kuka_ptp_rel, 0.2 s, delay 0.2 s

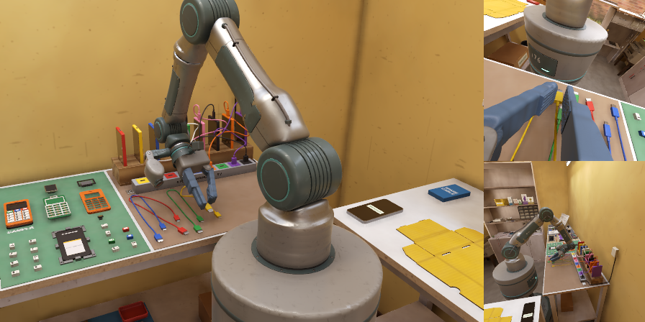R joints -30 46 108 5 84 4, 296 175 57, -76 -35 -54, -40 91 -2, 14. Torso joints 171. Base. Camera -764 212 622, 91 -11 -39, -11 -99 3

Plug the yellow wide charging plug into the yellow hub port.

PTP_REL {A1 -1.21, A2 -3.81, A3 1.10, A4 -0.90, A5 -4.23, A6 1.43}
GRIP(0.3)
